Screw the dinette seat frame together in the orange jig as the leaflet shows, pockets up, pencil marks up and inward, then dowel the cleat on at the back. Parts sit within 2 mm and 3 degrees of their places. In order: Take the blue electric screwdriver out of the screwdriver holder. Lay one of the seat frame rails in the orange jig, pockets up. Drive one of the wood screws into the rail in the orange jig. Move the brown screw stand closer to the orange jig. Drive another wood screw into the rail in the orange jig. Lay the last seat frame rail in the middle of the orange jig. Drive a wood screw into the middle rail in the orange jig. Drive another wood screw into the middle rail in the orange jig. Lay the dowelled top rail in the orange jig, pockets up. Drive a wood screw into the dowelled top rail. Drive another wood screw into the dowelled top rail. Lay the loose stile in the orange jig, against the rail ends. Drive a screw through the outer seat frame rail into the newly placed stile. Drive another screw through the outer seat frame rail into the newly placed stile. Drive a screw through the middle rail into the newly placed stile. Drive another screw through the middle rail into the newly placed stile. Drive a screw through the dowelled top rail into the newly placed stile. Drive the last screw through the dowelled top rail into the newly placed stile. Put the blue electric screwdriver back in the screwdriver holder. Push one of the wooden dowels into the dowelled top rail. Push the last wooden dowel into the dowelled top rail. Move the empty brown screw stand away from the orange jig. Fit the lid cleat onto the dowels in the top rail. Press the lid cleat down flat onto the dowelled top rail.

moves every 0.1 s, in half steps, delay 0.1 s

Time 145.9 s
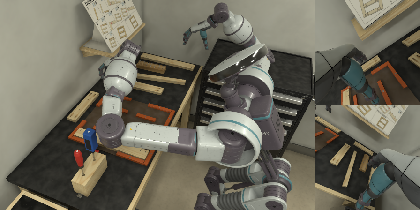C542 R566718634500600500409500541119t521486652i530630654m506630655e676737631 L447735566500600500591500459119t522514652i530370654m506370654e459713443

hold
R500494500 L500494500e501514504
R502482499e491496503 L500480500e506530517
R502464499e483486506 L500462500e511532524
R500450500501500502500e483472506 L500450500501500502500e515522529
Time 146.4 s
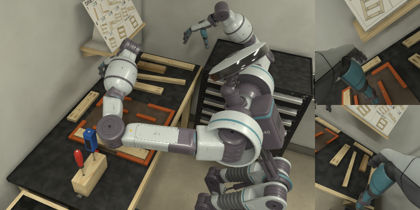C542 R566715634500600500409500541119t521486652i530630654m506630655e674736631 L447731566501600500591500459119t522514652i530370654m506370654e460718446

R500440500e486458507 L500440500e515510531
R502448499e488460507 L502448499e516500526
R502454499e491462503 L502454499e514494522
R500460500e494466502 L500460500e515490518
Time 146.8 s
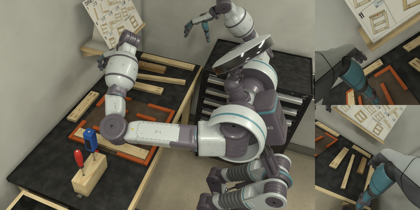C542 R566702634499600500409499541119t521486652i530630654m506630655e672728632 L447718566500600501591500459119t522514652i530370654m506370654e463718451

R500460500e494464502 L498460501e515488518
R500462500e494468500 L500464500e518492519
R500462500e494468500 L500466500e521496522
R499472503e495474498 L498474501e525502521
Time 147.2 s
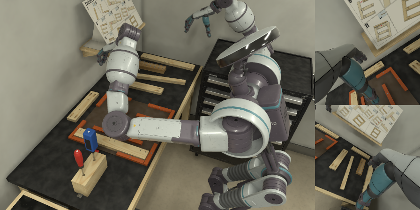C542 R566695634499600500409499541119t521486652i530630654m506630655e670720633 L447711565500600501591500459119t522514652i530370654m506370654e467717455

R499488503499500498500e493490498 L499494503e523520523
R498500501 L500506500497500499500e517524517
L500508500497500499500
hold
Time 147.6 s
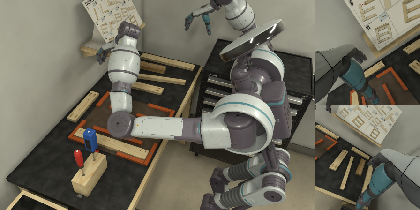C542 R566694635500600500409500540119t521486652i530630654m506630655e669719632 L447711566501600500591499459119t522514652i530370654m506370654e470720459

hold
hold
R497502499500498500500
R484512497502492499500
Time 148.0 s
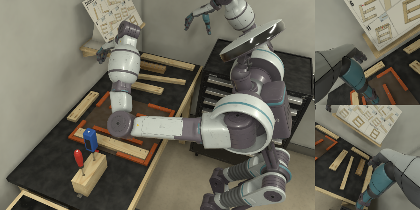C542 R566694634500600500408500540119t521486652i530630654m506630655e669719632 L447711565501600500591499459119t522514652i530370654m506370654e470720459

R466528493501482497500
R448546487501470496500
R434564481501460496500
R425580476501454497500
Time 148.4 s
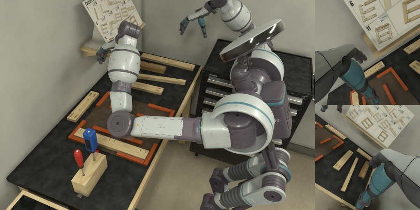C542 R556703632503600501402503521119t521486652i530630654m506630655e669716633 L447711566500600500591499459119t522514652i530370654m506370654e470720459

R424592472499452498500e496494506
R430600470496452501500
R438600469495456504500
R449594472496462506500
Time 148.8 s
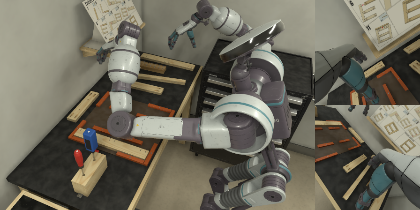C542 R542723625504600502401504488119t521486652i530630654m506630654e668713635 L447711566500600500591499459119t522514652i530370654m506370654e470720459

R462580478496470508500e502500499
R474562482498478507500e504500499
R485538488498488505500e499506498
R494518494
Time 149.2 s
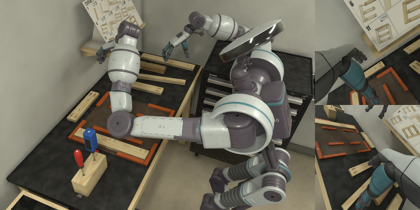C542 R536736621501600500404501472119t521486652i530630654m506630654e668711635 L447711566500600500591499459119t522514652i530370654m506370654e470720459

hold
hold
hold
R507518508500492500500t500502501i500498501m500497500 L491500480500510500500t500498501i500502501m500503500e487490464
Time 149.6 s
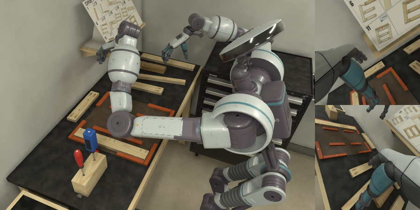C542 R536737621500600500404500471119t521486652i530630654m506630654e668713634 L447711566501600500591499458119t522514652i530370654m506370654e470720459

R514538514500484500500t500506501i500494501m500494500 L480500456500520500500t500494501i500506501m500506500e478484427
R514550521500480500500t500509501i500491501m500491500 L464498424500532500500t500491501i500509501m500509500e477496396
R506548523502478499500t500510501i500490500m500490500 L456496401502544499500t500490501i500510500m500511500e484510380
R500546523502480499500t500510500i500490500m500489500 L451498382502548499500t499490500i500510500m500511500
